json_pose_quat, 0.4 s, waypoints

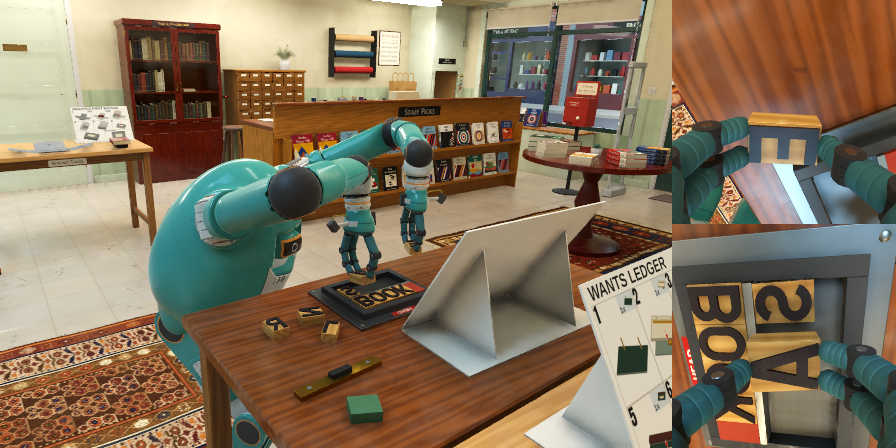R 393 -120 72, 13 -10 -99, -80 58 -16, 45, tips 0 -31 145, 12 32 147, -12 31 147. L 479 71 90, 1 -1 -100, 47 -88 1, 45, tips 0 31 145, 12 -31 146, -12 -31 146. Base. Camera 675 -1169 529, -30 90 -30, 95 32 2
{"right": {"position": [0.393, -0.120, 0.072], "rotation": [0.035, -0.451, 0.889, -0.073], "gripper": 0.045, "thumb": [0.000, -0.031, 0.145], "index": [0.012, 0.032, 0.147], "middle": [-0.012, 0.031, 0.147]}, "left": {"position": [0.479, 0.071, 0.090], "rotation": [0.005, 0.970, 0.243, 0.003], "gripper": 0.045, "thumb": [0.000, 0.031, 0.145], "index": [0.012, -0.031, 0.146], "middle": [-0.012, -0.031, 0.146]}, "base": [0.000, 0.000, 0.000]}

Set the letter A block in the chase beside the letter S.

{"right": {"position": [0.394, -0.120, 0.070], "rotation": [0.038, -0.454, 0.887, -0.074], "gripper": 0.030, "thumb": [0.000, -0.014, 0.141], "index": [0.012, 0.018, 0.144], "middle": [-0.012, 0.017, 0.144]}, "left": {"gripper": 0.030, "thumb": [0.000, 0.016, 0.140], "index": [0.012, -0.018, 0.144], "middle": [-0.012, -0.018, 0.144]}}
